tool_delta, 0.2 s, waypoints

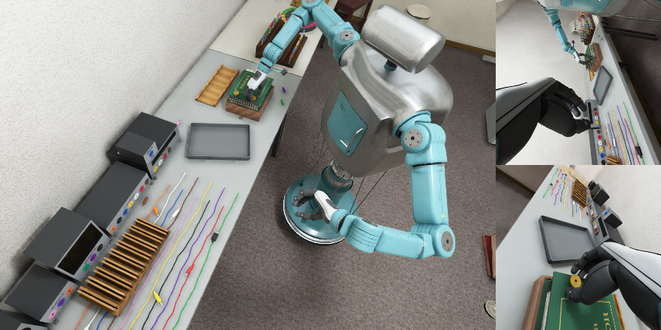R 83 982 1046, 0 100 0, -76 0 -65, 27, tips 15 26 124, 24 68 126, 6 68 125. L 200 809 383, -67 73 12, 5 21 -98, 15, tips 15 -32 125, 24 -62 125, 6 -62 126. Base. Camera 1110, 4 83 55, 100 -5 0

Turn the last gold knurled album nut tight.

R499501500500500468499t501500500i500500500m500500500 L500500500t500500501i500500500m500500500 B500500500
